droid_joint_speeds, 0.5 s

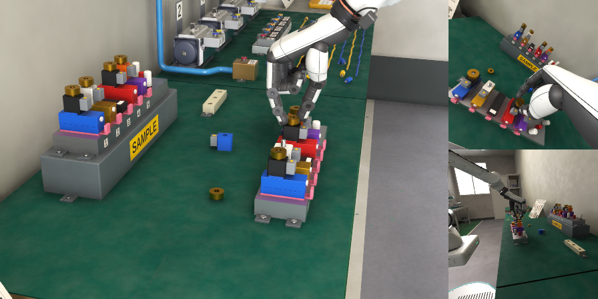R joints -16 -16 133 -28 32 22, 504 118 120, 0 1 -100, 100 2 0, 1, tips 8 51 177, 34 83 179, 9 63 98, -14 59 88, -31 57 80. Torso joints 396. Base. Camera 350 1157 517, 24 -88 -41, -96 -27 2

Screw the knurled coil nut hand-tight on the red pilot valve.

[0.00, 0.00, 0.00, 0.00, 0.00, 0.00, 1.00, 0.013, 0.001, -0.004, -0.012, 0.002, 0.000, 0.000, 0.000, 0.000, 0.000, 0.000, 0.000, 0.000, 0.000, 0.000, 0.000, 0.000, 0.000, 0.000]
